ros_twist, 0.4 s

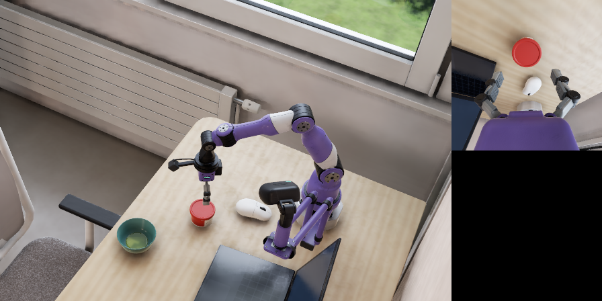R 295 199 875, 0 0 -100, 56 -83 0, 82. Camera -193 1285 2300, 26 -64 -72, -89 -44 8

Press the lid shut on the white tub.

twist: {linear: {x: -0.001, y: -0.001, z: 0.010}, angular: {x: 0.00, y: 0.00, z: 0.00}}
gripper: {position: 0.082}
